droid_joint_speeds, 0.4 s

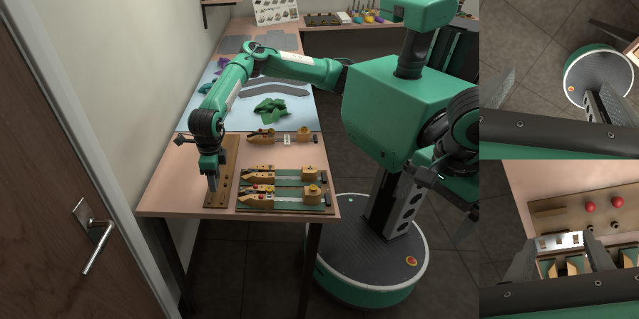R joints 111 10 -112 65 -64 83 77, 701 -32 901, 0 0 -100, -46 -89 0, 59. L joints 149 74 -114 117 120 -112 46, 399 400 1058, 0 0 -100, 0 -100 0, 110. Torso joints 454. Base. Camera 828 599 1492, -25 -74 -63, -93 37 -7

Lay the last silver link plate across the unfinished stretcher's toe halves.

[0.24, 0.28, 0.03, 0.88, 0.01, -0.14, 0.53, 0.55, 0.00, 0.00, 0.00, 0.00, 0.00, 0.00, 0.00, 0.00, -0.001, 0.000, 0.000, 0.000]
